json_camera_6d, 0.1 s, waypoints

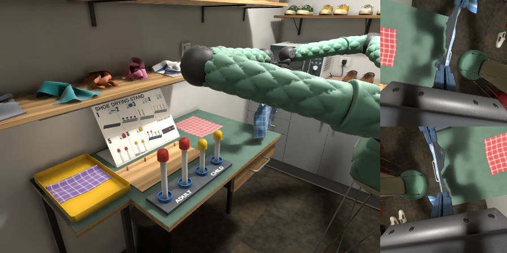R 456 -179 1304, -28 95 9, -75 -28 61, 2. L 358 -136 1205, 14 82 55, 75 28 -60, 3. Base. Camera 645, 0 -91 -42
{"right": {"position": [0.456, -0.179, 1.304], "rotation": [-0.603, -0.105, -0.791, -0.746, -0.279, 0.605], "gripper": 0.002}, "left": {"position": [0.358, -0.136, 1.205], "rotation": [0.650, -0.495, 0.577, 0.747, 0.275, -0.605], "gripper": 0.003}, "base": [0.000, 0.000, 0.000]}

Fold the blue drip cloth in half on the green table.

{"right": {"position": [0.457, -0.169, 1.308], "rotation": [-0.589, -0.096, -0.802, -0.760, -0.272, 0.590], "gripper": 0.001}, "left": {"position": [0.359, -0.125, 1.209], "rotation": [0.649, -0.495, 0.578, 0.748, 0.275, -0.605], "gripper": 0.005}, "base": [0.000, -0.001, 0.000]}
